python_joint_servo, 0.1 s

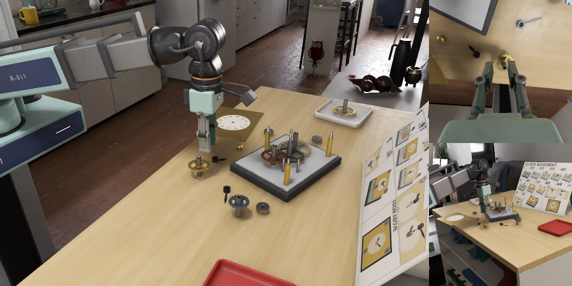R joints -15 102 77 77 0 -102 5, 630 155 91, 0 0 -100, 18 -98 0, 27. Torso joints 558. Base. Camera 996 -444 489, -44 75 -50, 87 50 -1
arm.servo_j([-0.262, 1.785, 0.077, 0.077, -0.004, -1.785, 0.081])
arm.gripper.move(0.027)
torso.move(0.558)
base.move(0.000, 0.000, 0.000)

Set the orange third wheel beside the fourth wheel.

arm.servo_j([-0.289, 1.798, 0.108, 0.108, -0.003, -1.799, 0.110])
